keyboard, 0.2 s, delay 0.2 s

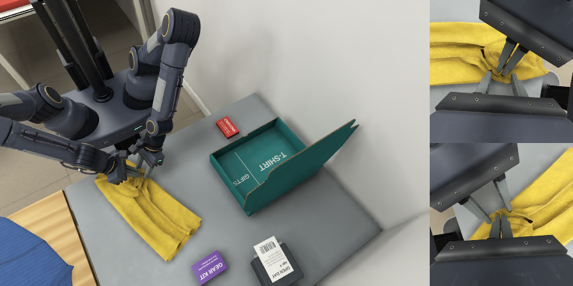R -289 937 423, 51 85 13, 23 1 -97, 3. L -269 938 436, -39 85 -36, -67 0 74, 42. Base. Camera 985, 0 86 51, 100 0 0

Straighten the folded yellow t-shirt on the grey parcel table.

R> x1 L> a1 f7 s2
